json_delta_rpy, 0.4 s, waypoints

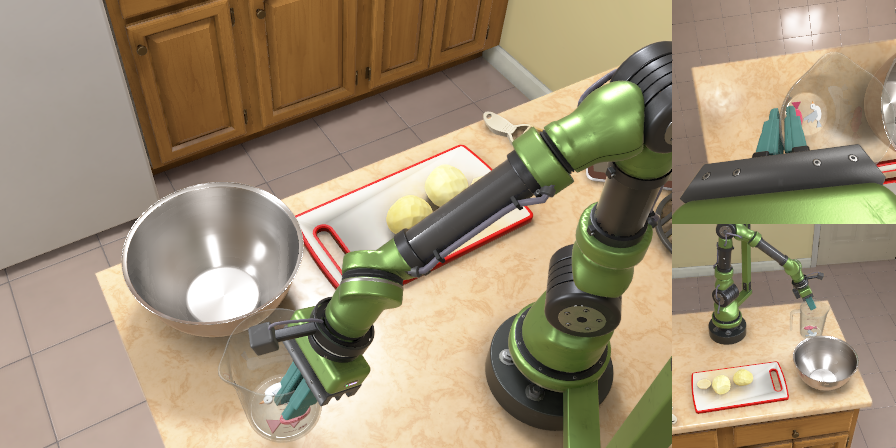R 323 184 161, 36 22 -90, 66 -75 8, 9. Camera 199 541 930, 12 -63 -77, -98 -19 0

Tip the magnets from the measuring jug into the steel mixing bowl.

{"arm": {"position": {"x": 11.3, "y": -8.6, "z": 56.8}, "rotation": {"roll": 3.9, "pitch": 2.0, "yaw": -1.8}, "grip": 0.07}}
